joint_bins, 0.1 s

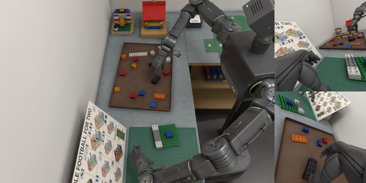R joints 100 84 -123 130 61 -37 24, 412 -263 78, 0 0 -100, 84 55 0, 34, tips 13 8 104, 12 71 105, 5 37 62, -9 34 55, -18 33 50. L joints 88 36 -139 47 -162 -69 -85, 576 228 67, -28 -51 -81, -56 78 -30, 81, tips 13 10 103, 18 -89 104, 3 -90 105, -11 -90 102, -24 -88 86. Torso joints 679. Base. Camera 626 634 1093, -5 -61 -79, -99 14 -5

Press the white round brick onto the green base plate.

128 136 131 115 163 124 79 107 128 128 128 128 128 128 128 128 128 128 128 128 128 128 128 128 128 128 128 128 128 128 255 128 128 128 128 128 128 128 128 128 128 128 128 128 128 128 128 128 128 128
